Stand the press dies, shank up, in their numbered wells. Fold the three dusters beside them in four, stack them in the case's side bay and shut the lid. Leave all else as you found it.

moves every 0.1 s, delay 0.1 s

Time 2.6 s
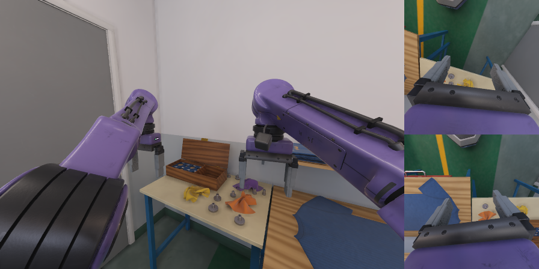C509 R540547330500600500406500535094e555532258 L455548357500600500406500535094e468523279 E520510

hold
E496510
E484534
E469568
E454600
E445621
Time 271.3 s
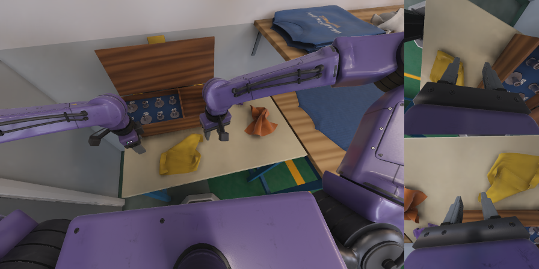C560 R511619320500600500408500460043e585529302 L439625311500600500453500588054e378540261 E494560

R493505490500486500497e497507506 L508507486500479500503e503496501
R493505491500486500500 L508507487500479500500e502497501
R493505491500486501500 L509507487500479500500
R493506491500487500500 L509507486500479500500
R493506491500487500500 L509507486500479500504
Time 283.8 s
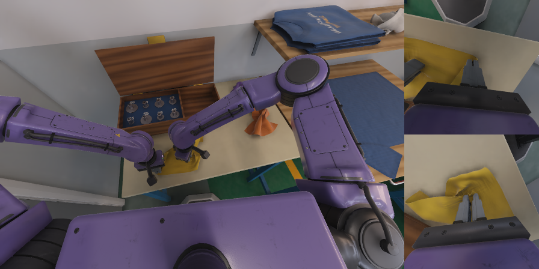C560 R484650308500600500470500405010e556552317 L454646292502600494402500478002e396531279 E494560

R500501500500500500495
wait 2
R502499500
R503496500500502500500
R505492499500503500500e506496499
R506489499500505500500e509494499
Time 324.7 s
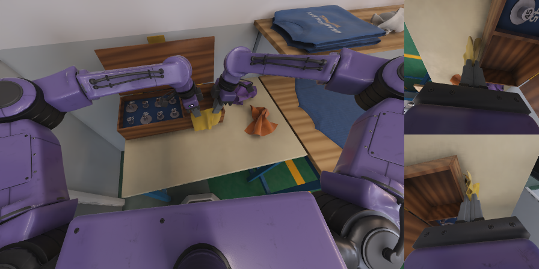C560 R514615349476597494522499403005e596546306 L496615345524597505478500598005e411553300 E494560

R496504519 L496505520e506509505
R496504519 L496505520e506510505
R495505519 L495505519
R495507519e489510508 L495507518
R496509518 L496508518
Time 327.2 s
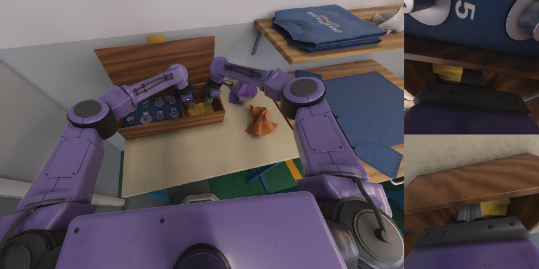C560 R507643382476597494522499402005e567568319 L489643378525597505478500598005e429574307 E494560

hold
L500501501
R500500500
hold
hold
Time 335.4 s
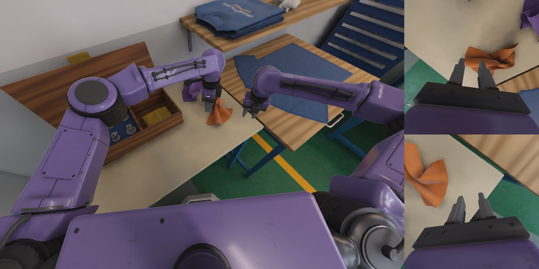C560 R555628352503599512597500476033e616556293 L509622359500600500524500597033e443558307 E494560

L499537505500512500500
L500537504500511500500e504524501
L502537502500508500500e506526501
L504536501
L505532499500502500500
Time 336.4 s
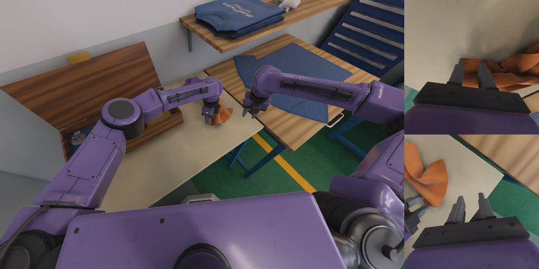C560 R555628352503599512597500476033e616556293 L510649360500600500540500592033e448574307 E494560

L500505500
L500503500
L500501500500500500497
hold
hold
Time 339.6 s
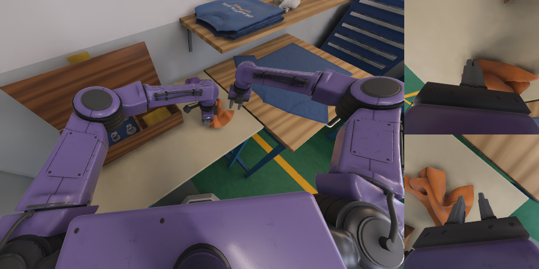C560 R543638374502599510598500482033e598559309 L506644351500600500489500599003e439565307 E494560

R493507512500498500500e488507507 L497497493500488500500
R495504508e491503505 L498498495499492500500
R497502504
R499501502 L499499499
hold
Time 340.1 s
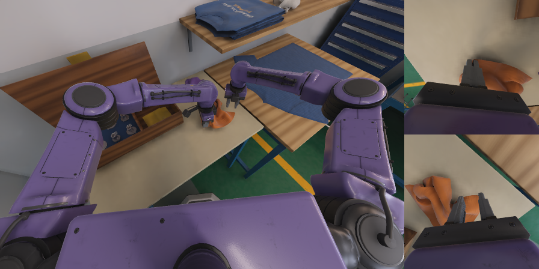C560 R540640378502600510599500484033e593562312 L505643348500600500475500597003e437562307 E494560

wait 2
R500502498500501500500
R500504496499502500500
R500508493498503500500
R500511490497505501500
R500513489497506501500
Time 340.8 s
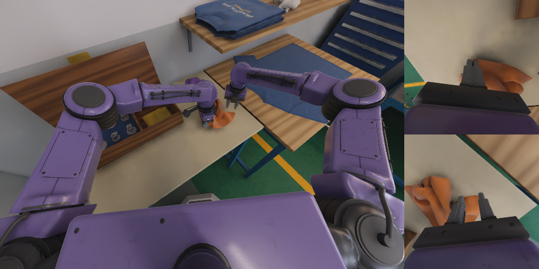C560 R540642378502600509598500482033e593563312 L504643348500600500475500597003e436562307 E494560

R500513490497505501500
R500512493498503500500
R499511496
R499510498
R499510499
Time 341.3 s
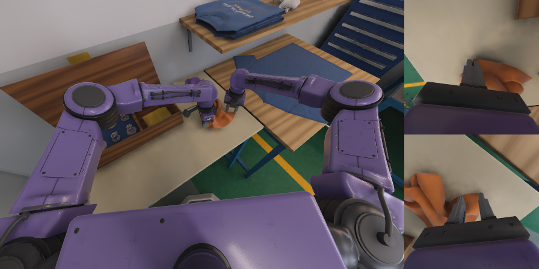C560 R540647374501600505597500476033e593564312 L504643348500600500475500597003e436562307 E494560

R500508499
R500506499
R500503499500500500497
R500501499500500500509
hold
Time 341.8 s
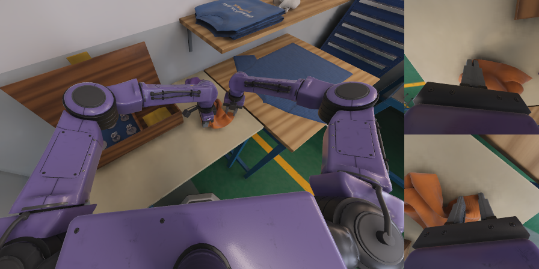C560 R540651373501600505597500476030e592565313 L504643348500600500475500597003e436562307 E494560

hold
hold
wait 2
R500501500500500500490
R500501500500500500490
R500501500500500500492
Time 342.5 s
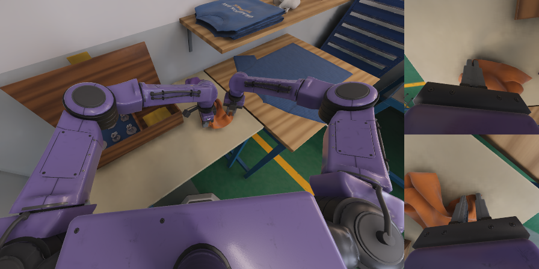C560 R540651373501600505597500475022e592565313 L504643348500600500475500597003e436562307 E494560

hold
hold
R499501500500500500493
R499501500500500500493
R500501500500500500495
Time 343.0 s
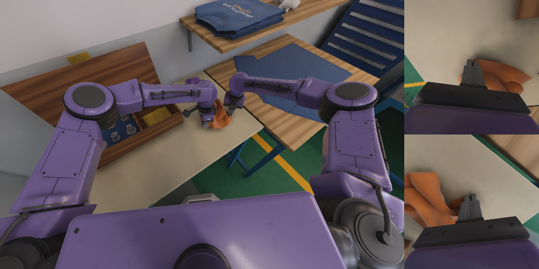C560 R540651373501600505597500475003e592565313 L504643348500600500475500597003e436562307 E494560

hold
hold
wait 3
R500499500500503500500 L500499499500499500500
R500496499499506501500 L499497498
R501490499499511501500 L499494497500498500500
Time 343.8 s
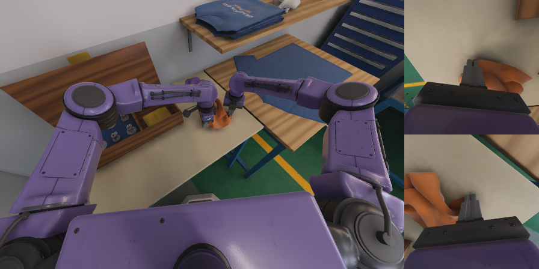C560 R540650373501600505596500474002e592565313 L504643348500600500474500597003e436562307 E494560

R502485498498514501500e503494498 L498491495500497500500
R502481497498517501500e504492497 L498489494500496500500
R502481496498518501500 L498487494500496500500
R502480495498519501500 L498486494500496500500
R502478495498519501500 L497484494500496500500e493490498
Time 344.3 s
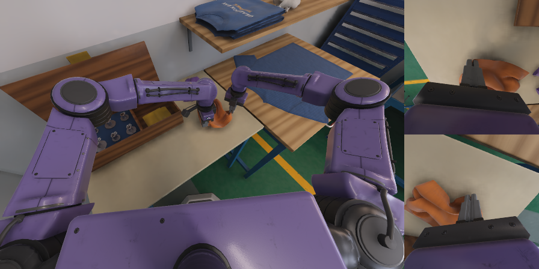C560 R541643372500600502588501452002e594562312 L504638346500600500470500595003e435558306 E494560

R502474493498519501500 L496481493e491489497
R503471492499518500500 L496477493500497500500e491486496
R503467490499517500500 L496473493500497500500e493483495
R503465489499516500500 L496470493499497501500e493482494
R503464487499515500500 L495468493499497501500e492483494
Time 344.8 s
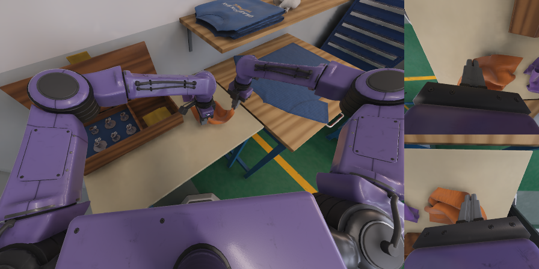C560 R542630369500600500570501429002e596554309 L502628343500600500465500594003e431552305 E494560

R503464486500514500500 L494467494e492481493
R502464485500514500500 L493467494500498500500e491481492
R500465484499514500500 L492467494
R499466482499514500500 L492468494500502500500
R498467480499514499500 L491469494500506500500
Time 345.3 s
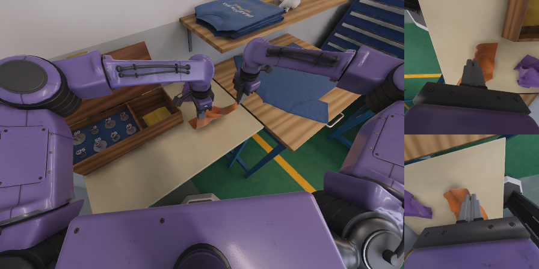C560 R543614362499600500552501415002e601545303 L499614340500600500462500593003e427543302 E494560

R497468479500514499500e506483486 L491470495500508500500
R496469478500514500500 L490470495500509500500
R496470477500514500500 L489470496499510500500e489492493
R496470476499515500500 L489470496499510500500e489492493
R495470476499515500500 L488470496500510500500e489492493
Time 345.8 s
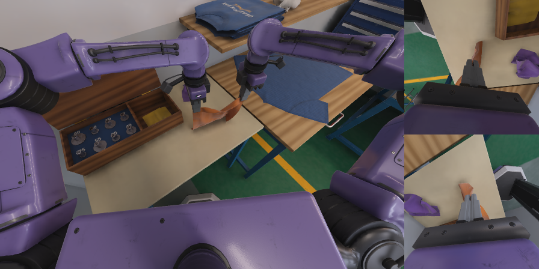C560 R542600352500600501532501405002e603537296 L495600338500600500475500597003e422537298 E494560

R494470476499514500500 L488471496500510501500e490491492
R495472478499513500500 L489473496500509501500
R496476480499511500500 L491476496500508500500
R497482485499509500500 L493482497500506500500
R497488490500506500500 L495488498
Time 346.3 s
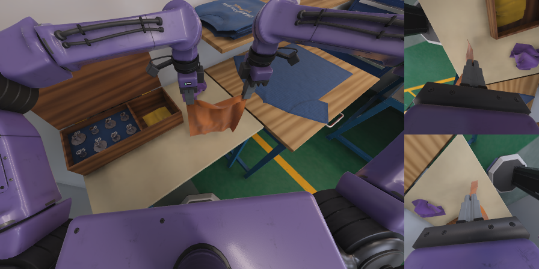C560 R540588343500600500513500401002e604529289 L490588337500600500488500599003e418534294 E494560

L497494499
R500498499 L499497500500501500500
hold
hold
hold
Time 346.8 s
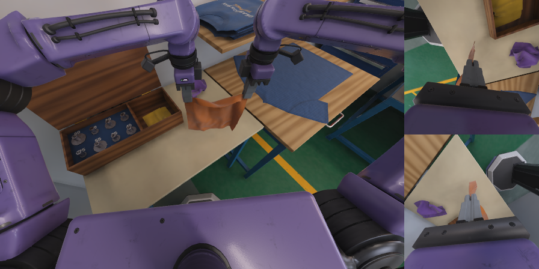C560 R539585340500600500508500400002e604527287 L489585336500600500492500600003e417532293 E494560

hold
hold
hold
hold
hold
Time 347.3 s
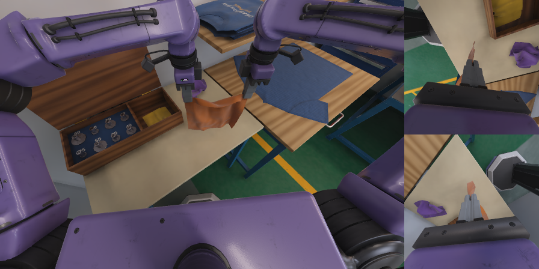C560 R539585340500600500508500400002e604527287 L489585336500600500492500600003e417532293 E494560

L500500500
hold
hold
hold
hold
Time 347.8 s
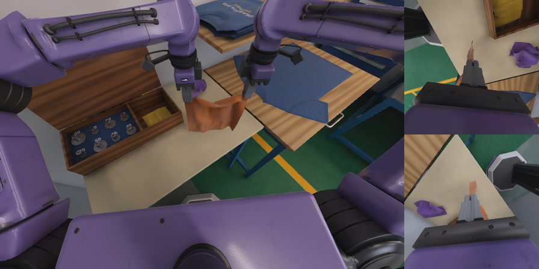C560 R539585340500600500508500400002e604527287 L489585336500600500492500600003e417532293 E494560

hold
hold
hold
hold
hold
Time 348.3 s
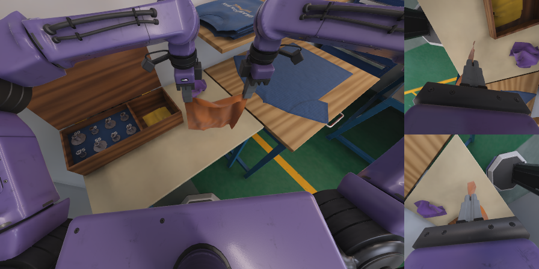C560 R539585340500600500508500400002e604527287 L489585336500600500492500600003e417532293 E494560

hold
hold
hold
hold
B500500503
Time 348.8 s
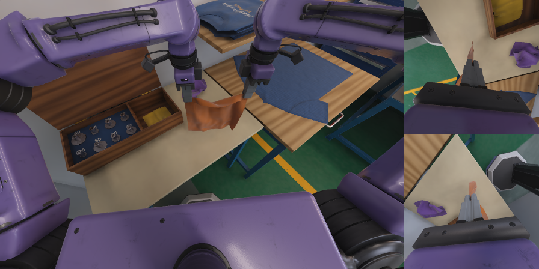C560 R539585340500600500508500400002e604527287 L489585336500600500492500600003e417532293 E494560

B500500514
B500500531
R498499500 L498500500 B500500549
R496499500 B500500561
L497500500 B500500568
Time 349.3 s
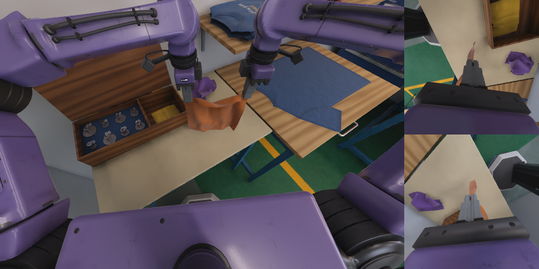C560 R539585340499600500508500400002e605527285 L489585336500600500492500600003e418532295 E494560

B500500570
B500500568
B500500561
B500500549
B500500533
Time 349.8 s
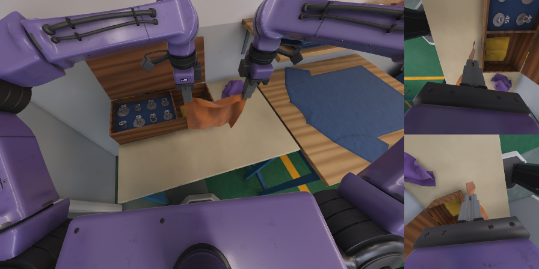C560 R539585340500600500508500400002e604527287 L489585336500600500492500600003e417532293 E494560

B500500516
R503500499 L503500500
hold
hold
hold
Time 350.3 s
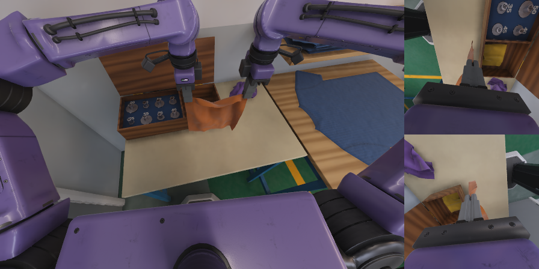C560 R539585340500600500508500400002e604527287 L489585336500600500492500600003e417532293 E494560

hold
hold
hold
hold
hold
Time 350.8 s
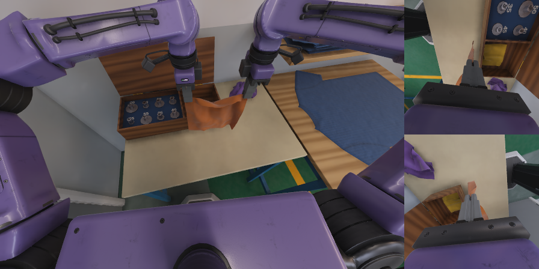C560 R539585340500600500508500400002e604527287 L489585336500600500492500600003e417532293 E494560

hold
hold
hold
R497500496500502500500 L497500500500502500500
R493500490500505500500 L493500499500505500500
R486500481500510500500 L487500499500510500500
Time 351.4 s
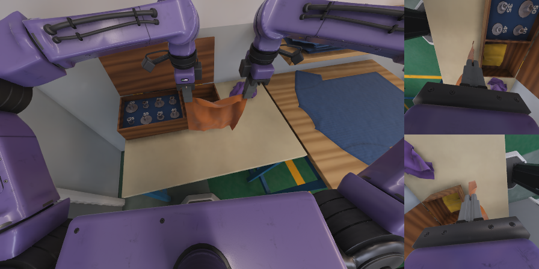C560 R539585340500600500507500400002e604527287 L489585336500600500492500600003e417532293 E494560

R480500474500514500500 L482500498500514500500
R476500469500516500500 L479500498500516500500
R475500467500517500500 L477500498500517500500
R475500466499518500500 L478501499500518500500
R475501466499518500500e486484492 L479501499499518500500e481513497
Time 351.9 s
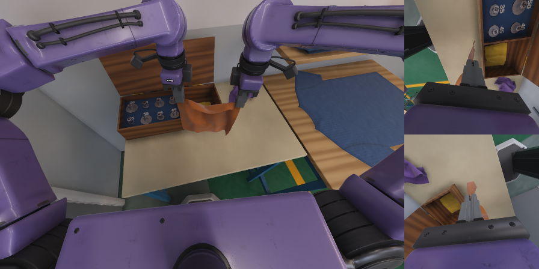C560 R530585329500600501487501401002e601521284 L481585336500600500513500599003e410535292 E494560

R475501467499518500500 L480501498499518501500
R474501468500518500500 L481501498500518501500
R473501470500518500500e483488497 L483501498500518500500
R471502469500518500500e483492501 L484501498500518500500
R470502470499518501500e484495506 L486502498500518500500
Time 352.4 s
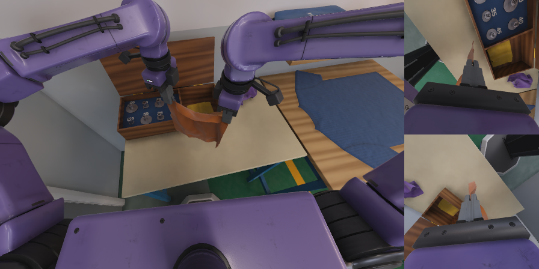C560 R519586314501600501459501409002e593513280 L472586335500600500541500591003e402540290 E494560

R470502471499518501500e480492503 L487503499500518500500
R471502472500518501500e478491501 L488502499500518500500
R470502472500517500500e476492502 L489502498500518500500
R469502472500517500500e473491500 L489502498500518500500
R468503473500518501500e472492502 L490503498500518500500
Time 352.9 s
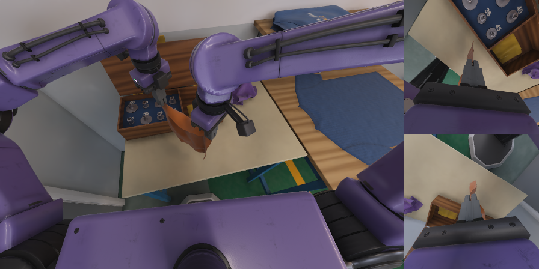C560 R505587301501600500435501424002e583509281 L466587334500600500565500576003e397545288 E494560

R468503475500519501500e471493502 L491504499500518500500
R468504477499519501500e469493499 L493504499500518500500
R468504480499519501500e467494497 L494504499500519500500
R467505482500519501500e467497499 L495504499500519500500
R467505483500519500500e466498499 L496505500500519500500
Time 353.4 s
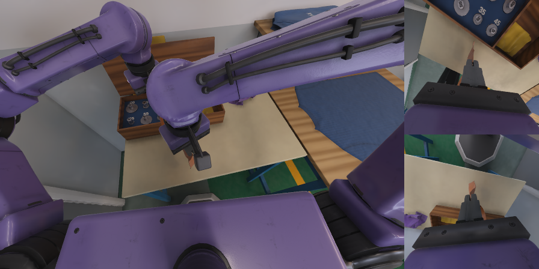C560 R491588290501600500416500446002e569506281 L462588334500600500584500555003e394549288 E494560

R467505484500518500500e465497495 L497506501500519501500
R469505486500517501500e468499496 L499506501500517500500
R473505488500516501500e474502499 L499505500500516500500
R480503491500512501500e481503501 L499503500500512500500
R487502494500508500500e487502499 L500502500500508500500
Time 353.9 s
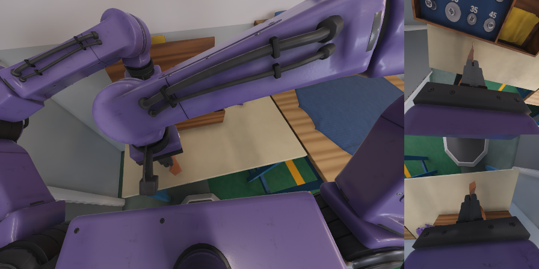C560 R476591283501600500404500471002e554505280 L461591334500600500596500529003e393554289 E494560

R493501497 L500501500500504500500
hold
hold
hold
hold
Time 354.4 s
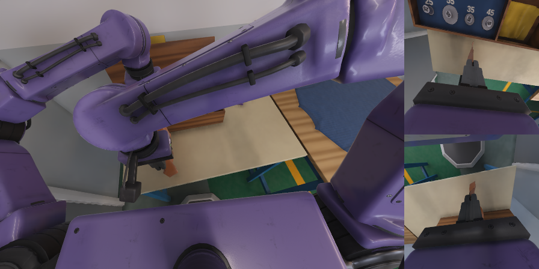C560 R473591281501600500402500478002e550506279 L461591334500600500598500522003e392555289 E494560

hold
hold
hold
hold
hold
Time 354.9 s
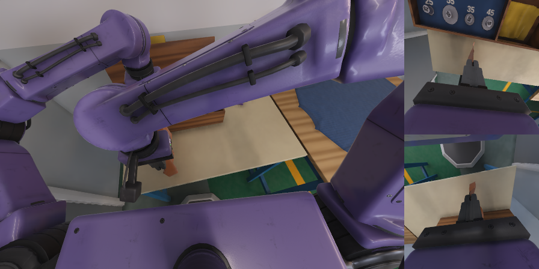C560 R473591281501600500403500478002e551506279 L461591334500600500598500522003e392554289 E494560

hold
hold
hold
hold
hold
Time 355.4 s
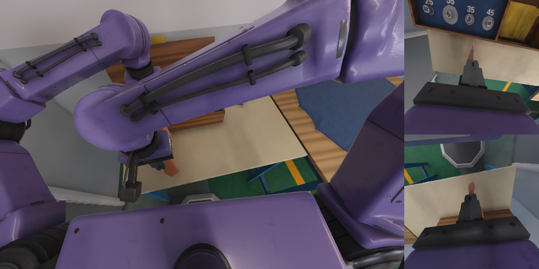C560 R473591281501600500403500478002e551506279 L461591334500600500598500522003e392554289 E494560

hold
hold
hold
hold
hold
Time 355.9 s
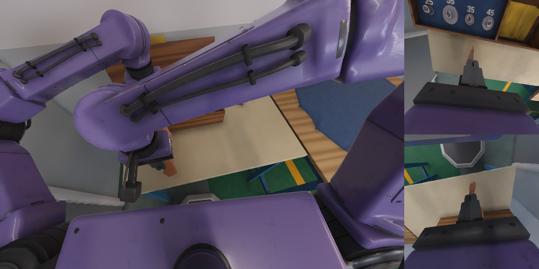C560 R473591281501600500403500478002e551506279 L461591334500600500598500522003e392554289 E494560

hold
hold
hold
hold
hold
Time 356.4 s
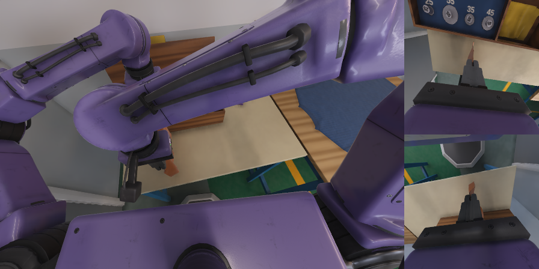C560 R473591281501600500403500478002e551506279 L461591334500600500598500522003e392554289 E494560

hold
hold
hold
hold
R502502500 L502503501
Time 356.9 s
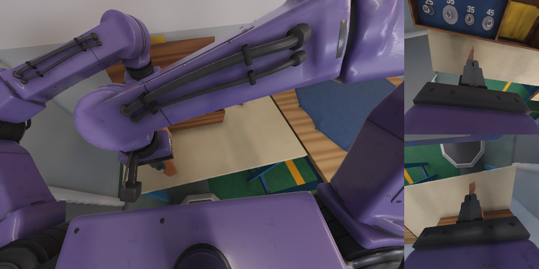C560 R473591281501600500403500478002e551506279 L461591334500600500598500522003e392554289 E494560

R505506501 L505506501
R510511502500501501500 L510511502
R514515503 L515515503
R519517504500501500500 L519517504
R522517505500500499500 L521517505500500499500
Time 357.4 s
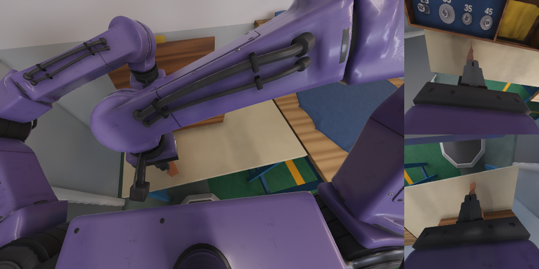C560 R475595282500600500402500478002e553506280 L464595335500600500598500522003e394556291 E494560

R523515505501500498500 L523515505e513512512
R523514505 L523515505501500498500
R523514505501500498500e513501504 L523514505
R524514505 L523514505501500498500
R524515505500500498500 L524515505
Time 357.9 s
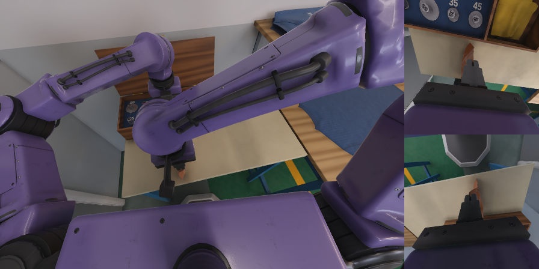C560 R485602284502600501402502478002e558506281 L474602337502600500598498522003e401560296 E494560

R523515505500500498500 L523515505501500498500
R522516504500500497500 L522516505501500497500
R521517504 L521517505
R521518504501500497500 L521518504501500497500e514516508
R521518505e504501504 L521518504
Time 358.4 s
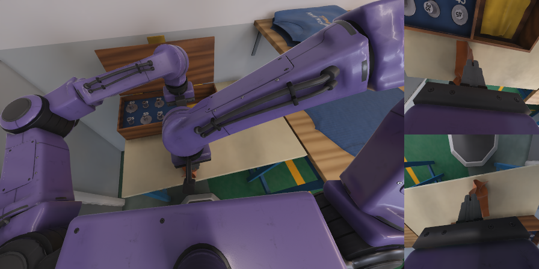C560 R495608286504600501402504478002e562506282 L483608339504600501597496522003e407564300 E494560

R521518505501500497500e503502504 L521518504501500497500
R520519504 L520519505
R519519504501500498500 L519519505501500497500
R518519504501500498500 L519520504
R519520504501500497500 L519520504501500497500
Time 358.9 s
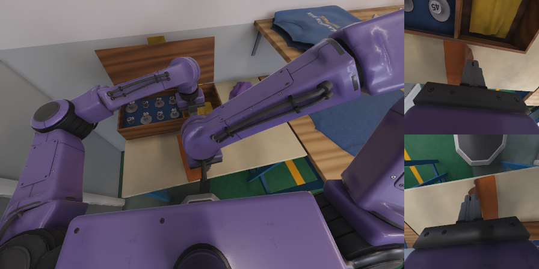C560 R505618288508600502403508478002e563507284 L493618341508600502597492522003e414571303 E494560

R518520504 L518520503
R517519504500500498500 L516519503501500497500
R514516503500500498500 L514517503
R511512502 L511513503
R508508501e497502503 L508508502500500499500
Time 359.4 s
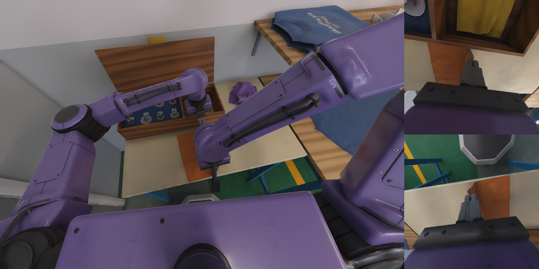C560 R513626290511599502403512478002e561508285 L501627343512599503597488522003e419577305 E494560

R504504501e499502503 Le503507500
Re500501501
hold
R500500500
hold
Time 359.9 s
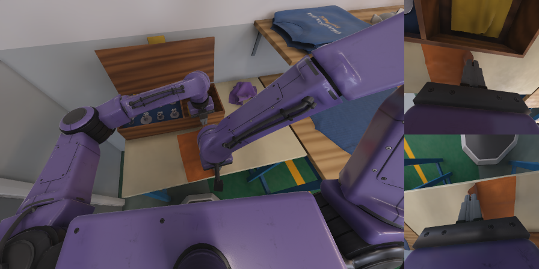C560 R515629291512599502403512478002e561509286 L503629343512599503597487522003e421579305 E494560

L500500500
hold
R498501499 L497500499
R497502499500501501500 L494501498500501501500
R494505498500501502500 L488502497500501503500
R492507498500500504500 L484503496499500504500
R490509497499500504500 L482506496499500504500
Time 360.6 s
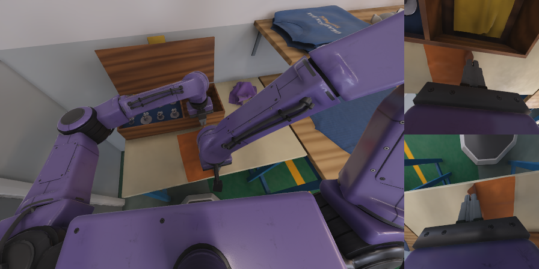C560 R514630290511599502403511479002e560509286 L501629343511599503597489521003e420579305 E494560

R489510497499500504500e491506508 L483509496499500504500
R488512497499500503500e488507508 L484512496499500503500
R487512497500500503500e485506507 L484514496499500503500
R487512497500500503500e483506505 L485515495499500503500
R487512496 L485514495
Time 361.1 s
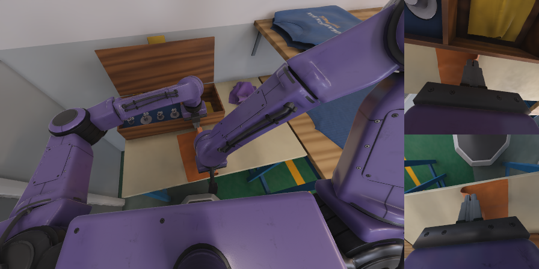C560 R509634289506600501403506478002e555511289 L494633341506600501597494522003e415579303 E494560

R487512496500500502500 L486514496500500502500
R487513496499500502500 L485514496499500502500
R487513496499500502500 L485514496e491508495
R487513497500500502500 L485514496500500502500e490509494
R487513496500500502500 L485514497500500502500e490509494
